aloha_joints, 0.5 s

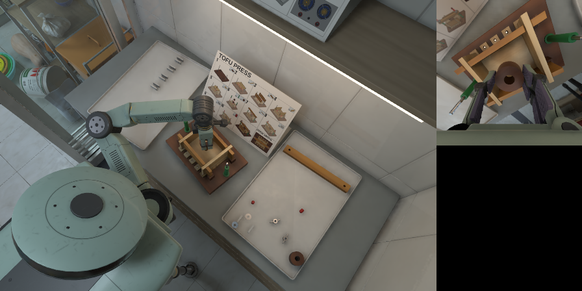R joints -77 104 66 124 65 101 -11, 573 69 153, 0 0 -100, -67 -75 0, 50. Torso joints 615. Base. Camera 234 -267 1212, 31 24 -92, 63 -77 1
[-1.339, 1.810, 1.144, 2.169, 1.126, 1.768, -0.200, 0.42, 0.615, 0.000, 0.000, 0.000]

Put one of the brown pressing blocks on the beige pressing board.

[-1.340, 1.799, 1.164, 2.182, 1.146, 1.757, -0.200, 0.34, 0.615, 0.000, 0.000, 0.000]
